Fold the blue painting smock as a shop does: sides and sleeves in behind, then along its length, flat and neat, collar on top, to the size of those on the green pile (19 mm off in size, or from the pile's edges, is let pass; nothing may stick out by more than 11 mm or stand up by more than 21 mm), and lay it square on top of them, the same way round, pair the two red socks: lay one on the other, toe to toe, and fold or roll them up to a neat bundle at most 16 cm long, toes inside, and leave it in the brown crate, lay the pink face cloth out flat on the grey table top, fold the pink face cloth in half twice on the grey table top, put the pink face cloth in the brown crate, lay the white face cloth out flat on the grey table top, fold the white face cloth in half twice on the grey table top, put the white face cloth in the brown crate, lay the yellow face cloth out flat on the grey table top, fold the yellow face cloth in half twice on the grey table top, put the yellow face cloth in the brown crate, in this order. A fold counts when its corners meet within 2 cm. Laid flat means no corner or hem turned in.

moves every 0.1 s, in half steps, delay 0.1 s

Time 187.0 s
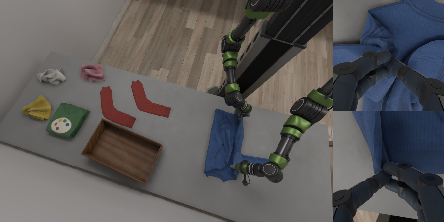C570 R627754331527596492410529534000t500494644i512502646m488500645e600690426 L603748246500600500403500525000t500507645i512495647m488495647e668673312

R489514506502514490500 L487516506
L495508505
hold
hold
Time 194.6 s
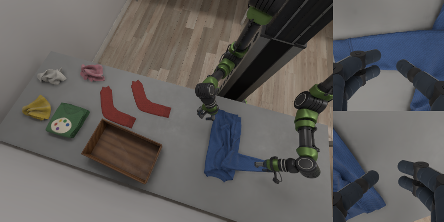C570 R554727322494599490426502567024t500479646i512520646m488520647e600693403 L638736248498600493403499525020t500519645i512482647m488482646e689687328

R409484531496524510500 L560522502504500499500
R410486529496524510500 L560522502504500499500
R410484529496522510500 L559522502504500499500
R410486529496522511500 L559522502505500497500
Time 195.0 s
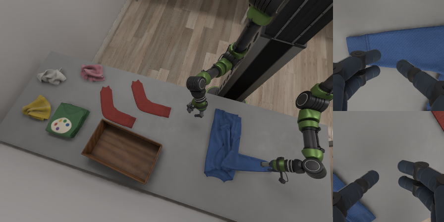C570 R540725327487599489435500576024t500479646i512520646m488520647e598693401 L647740248498600496403499525020t500519645i512482647m488482646e691687329

R409484531496524511500 L560522502505500497500
R409486531496524511500 L560522502504500499500
R416486530496522510500 L557520502504500499500
R442490520499516508500 L540514501
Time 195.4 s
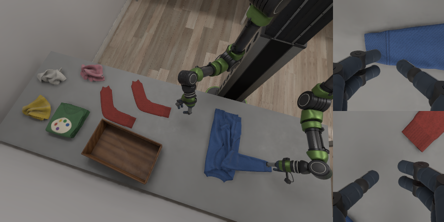C570 R523723332480597489447499585024t500479646i512520646m488520647e594693398 L658744248500600499403500525020t500519645i512482647m488482646e694688329

R474494510499508504500
hold
hold
R502498502
hold
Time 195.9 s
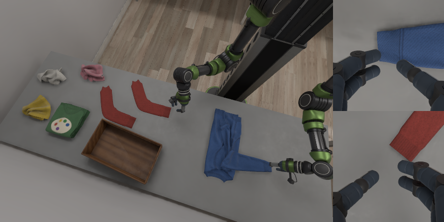C570 R515722334476597489453498588024t500479646i512520646m488520647e592693397 L663746248500600500403500525020t500519645i512482647m488482646e696688329

hold
L500516500500494500500
L498536500500488500500
L498550500500484500500
L498550500500484500500
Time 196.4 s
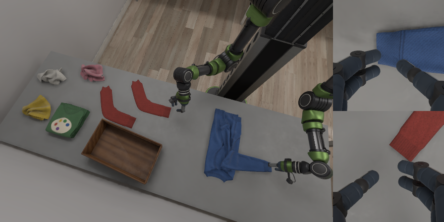C570 R515722334476597489453498588024t500479646i512520646m488520647e592693397 L662750248500600500402500521020t500519645i512482647m488482646e696688329

L498538500
L500526500
L500518500
L500514502
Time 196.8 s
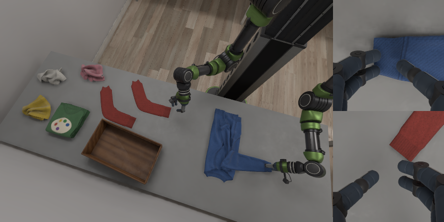C570 R515722334476597489453498588024t500479646i512520646m488520647e592693397 L662757248500600500401500515020t500519645i512482647m488482646e695688329

L502514502
L502514502
L502510500
hold
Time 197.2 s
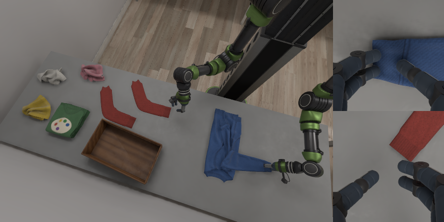C570 R515722334476597489453498588024t500479646i512520646m488520647e592693397 L662760248500600500401500515020t500519645i512482646m488482646e695688329

hold
hold
L498500502t500495500i500504500m500504500
L495500503
L493500503i500504500m500504500
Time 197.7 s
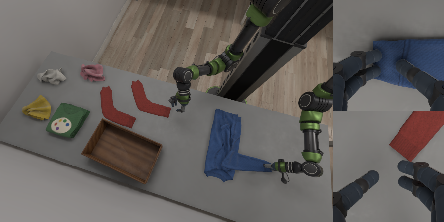C570 R515722334476597489453498588024t500479646i512520646m488520647e592693397 L662760248500600500401500515017t500517645i512483646m488484646e695688329

L493500503t500495500i500504500m500504500
L493500503t500495500i500504500m500504500
L493500503i500504500m500504500
L493500503t500495500i500504500m500504500
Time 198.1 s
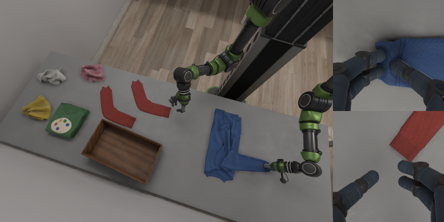C570 R515722334476597489453498588024t500479646i512520646m488520647e592693397 L660760248500600500401500515005t500511645i512489646m488489646e695688329

L493500503t500495500i500504500m500504500
Li500504500m500504500
L498500502t500495500i500505500m500505500
Lt500495500i500505500m500505500
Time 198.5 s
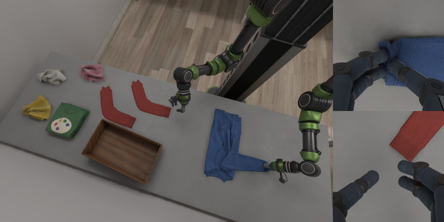C570 R515722334476597489453498588024t500479646i512520646m488520647e592693397 L659760248500600500401500515000t500507645i512491647m488492647e694688329

Lt500495500i500506500m500505500
Lt500499499i500507499m500507499
Li500508499m500508499
Lt500487494i500510495m500510495
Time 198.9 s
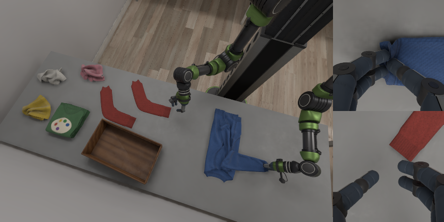C570 R515722334476597489453498588024t500479646i512520646m488520647e592693397 L659759248500600500401500515000t500508647i512494648m488494648e694687329

Lt500477488i500516491m500516491
Lt500469482i500521487m500521487
hold
L500496502
L499484504
L497472504
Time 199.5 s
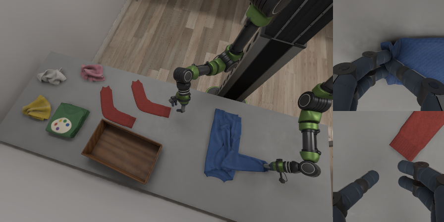C570 R515722334476597489453498588024t500479646i512520646m488520647e592693397 L659759248500600500401500515000t500505646i512494647m488494647e694688329

L495464503
L491460507500500502500
L484458509499504504500t500473483
L478458512497506506500
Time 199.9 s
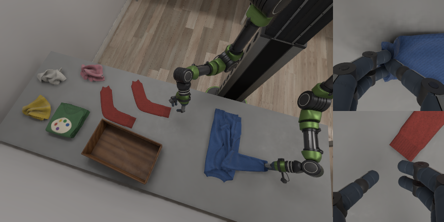C570 R515722334476597489453498588024t500479646i512520646m488520647e592693397 L658753249500600500401500515000t500505646i512494647m488494647e694688331

L475458514497508506500
L475458514499508508500
L473458514499508508500
L473458514499508508500
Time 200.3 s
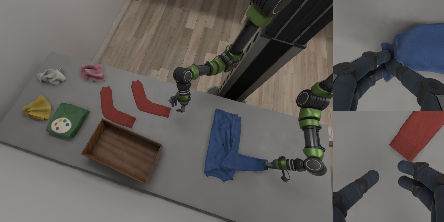C570 R515722334476597489453498588024t500479646i512520646m488520647e592693397 L654747251496600499402497519000t500505646i512495647m488494647e694689332

L473458514499508506500
L469456515499510506500
L460456521497510508500
L451454524497512508500
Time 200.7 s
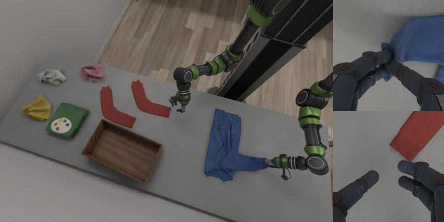C570 R515722334476597489453498588024t500479646i512520646m488520647e592693397 L648739253492600498403493524000t500505646i512495647m488494647e693689333

L447456527497510508500
L445454527497512508500
L447456527497512508500
L447454527497512508500
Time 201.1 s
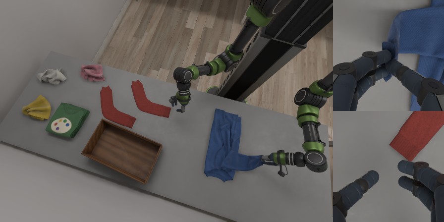C570 R515722334476597489453498588024t500479646i512520646m488520647e592693397 L637730258487599496406489532000t500505646i512495647m488494647e691689335

L447454527499510508500
L447454527499510508500
L447456527497510508500
L444462529497512508500
